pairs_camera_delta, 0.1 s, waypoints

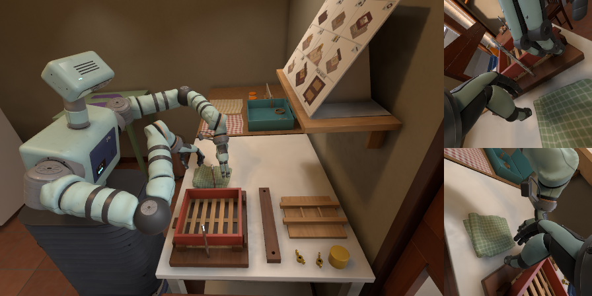R -114 64 908, 9 83 55, 90 -30 31, 35, tips 12 16 105, 18 63 105, 4 64 106. L 5 96 942, 9 83 55, -22 -52 82, 35, tips 12 -16 104, 18 -63 105, 3 -63 105. Base. Camera 1455, -8 -83 -55

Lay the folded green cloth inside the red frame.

R: position x=+2 y=+10 z=+25 rotation rx=+0.1 ry=+2.1 rz=+1.2 grip=+1 thumb thumb_x=+0 thumb_y=+0 thumb_z=+0 index index_x=+0 index_y=-1 index_z=+1 | L: position x=+1 y=+4 z=+2 rotation rx=+0.0 ry=+0.0 rz=-0.2 grip=+1 thumb thumb_x=+0 thumb_y=+0 thumb_z=+0 index index_x=+0 index_y=+0 index_z=+0 middle middle_x=+0 middle_y=+0 middle_z=+0 | base forward=+0 left=+0 turn_left=+0.0
